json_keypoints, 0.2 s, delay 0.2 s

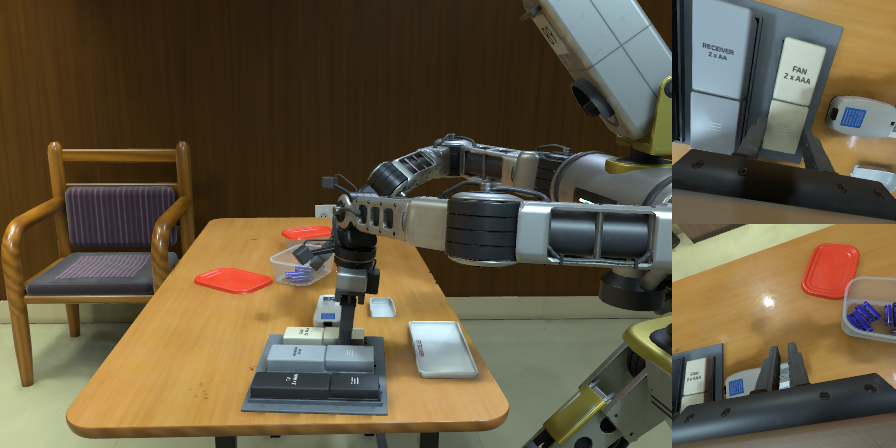R 499 -300 94, 64 -11 -76, -17 -98 0, 12. L 469 -102 29, 10 -2 -99, -17 -99 0, 45. Base. Camera 593 825 438, -11 -97 -23, -99 12 0
{"right": {"points": [422.5, -285.8, 185.6, 501.6, -283.7, 94.0, 496.0, -315.3, 94.1]}, "left": {"points": [457.3, -100.2, 148.7, 463.7, -134.5, 29.4, 474.7, -70.3, 29.3]}, "base": [0.0, 0.0, 0.000]}

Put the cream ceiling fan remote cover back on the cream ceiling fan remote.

{"right": {"points": [422.5, -285.8, 185.2, 501.6, -283.7, 93.5, 496.0, -315.3, 93.6]}, "left": {"points": [457.1, -100.2, 147.6, 462.3, -142.4, 28.3, 476.0, -62.4, 28.2]}, "base": [-0.1, 0.0, 0.000]}
